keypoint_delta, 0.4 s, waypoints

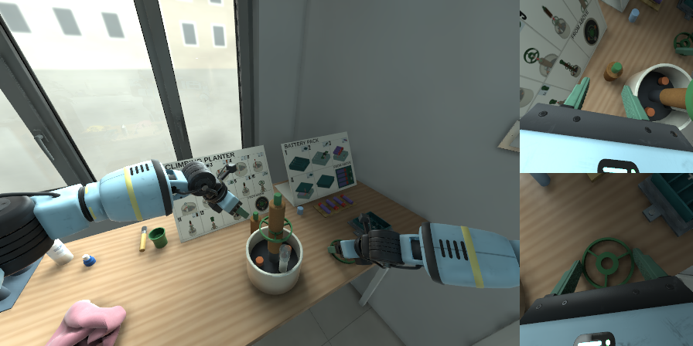R 299 550 390, -5 83 56, 100 0 8, 91. L -70 416 447, 41 84 36, 66 0 -75, 58. Base. Camera 566, 0 52 86, 100 0 0

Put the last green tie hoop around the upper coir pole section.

R500479499510500501490500499 L500500500500500501499500501 B500500500
